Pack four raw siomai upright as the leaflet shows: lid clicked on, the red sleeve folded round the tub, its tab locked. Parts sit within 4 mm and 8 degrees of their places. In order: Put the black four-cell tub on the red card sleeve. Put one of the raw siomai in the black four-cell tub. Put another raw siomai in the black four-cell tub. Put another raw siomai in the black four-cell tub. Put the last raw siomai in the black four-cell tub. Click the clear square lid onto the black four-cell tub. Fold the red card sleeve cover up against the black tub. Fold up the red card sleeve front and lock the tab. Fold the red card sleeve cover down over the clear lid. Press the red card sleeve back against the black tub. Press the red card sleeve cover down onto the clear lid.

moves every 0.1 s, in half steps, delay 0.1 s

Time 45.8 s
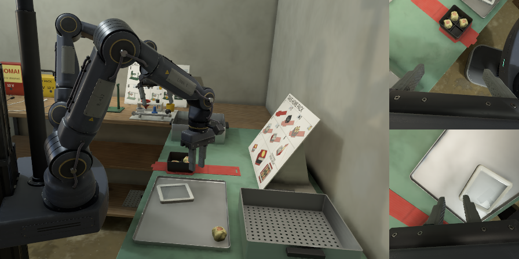C518 R508607484501600500432500427032e455510441 L466576570526588460416500446110e378505572

R531498364498494499500
R530500366498494499500
R533500363500494500500
R533498363500494500500
R530498372498494499500e511514472
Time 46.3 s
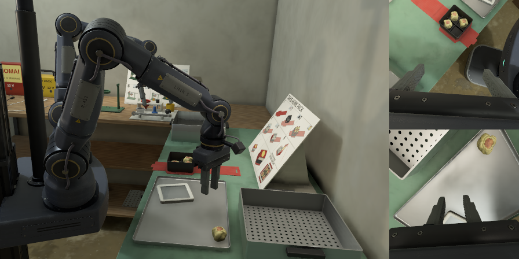C518 R517608448500600501436501423032e451510431 L466576570526588461416500446110e378505572

R526502386498494499500
R518512417
R510520454498496499500
R504514480
hold
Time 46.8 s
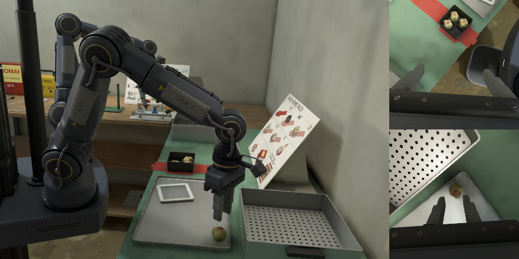C518 R523610422500600500440500420032e454514426 L466576570526588461416500445110e378505572

R497498501
hold
hold
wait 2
R499498504
hold
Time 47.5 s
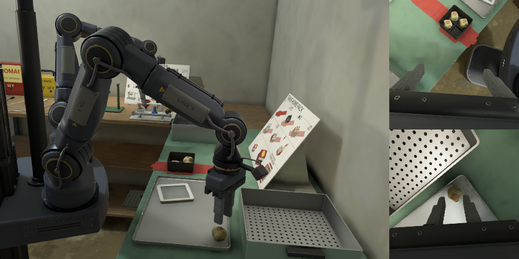C518 R524611422501600500440500420032e455514426 L466576570526588461416500446110e378505572

hold
hold
R498502499500484500504
R498508499502464501500
R497512501502446501500
